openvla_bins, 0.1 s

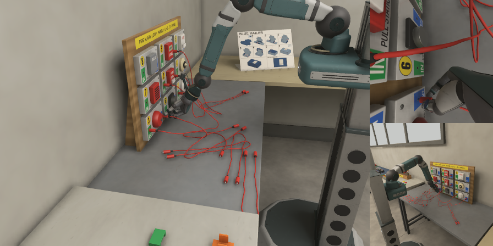R -82 -37 1332, -88 48 -4, 25 53 81, 1, tips 14 35 125, 16 58 126, 7 45 64. Base. Camera 1442, -4 -89 -45

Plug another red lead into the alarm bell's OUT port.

128 127 128 131 127 121 0 128 129 128 128 127 128 128 128 128 128 128 128
